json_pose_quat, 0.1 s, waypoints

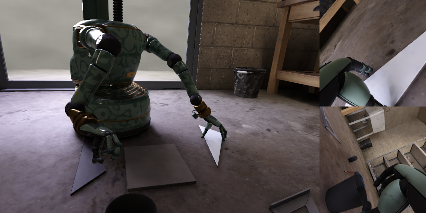R 409 -419 141, 50 -35 -79, 86 8 51, 21, tips 14 16 90, 14 63 91, 5 36 63. L 506 155 17, 0 0 -100, -93 -37 0, 81, tips 13 10 103, 18 -89 104, 3 -89 105. Camera 739 -711 419, -51 81 -29, 84 54 4
{"right": {"position": [0.409, -0.419, 0.141], "rotation": [0.317, 0.676, 0.662, 0.061], "gripper": 0.021, "thumb": [0.014, 0.016, 0.090], "index": [0.014, 0.063, 0.091], "middle": [0.005, 0.036, 0.063]}, "left": {"position": [0.506, 0.155, 0.017], "rotation": [0.002, -0.828, 0.560, 0.000], "gripper": 0.081, "thumb": [0.013, 0.010, 0.103], "index": [0.018, -0.089, 0.104], "middle": [0.003, -0.089, 0.105]}}

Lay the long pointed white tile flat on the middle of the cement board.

{"right": {"position": [0.409, -0.419, 0.142], "index": [0.013, 0.063, 0.091], "middle": [0.005, 0.036, 0.062]}, "left": {"position": [0.505, 0.156, 0.006], "rotation": [0.002, -0.828, 0.560, -0.002]}}
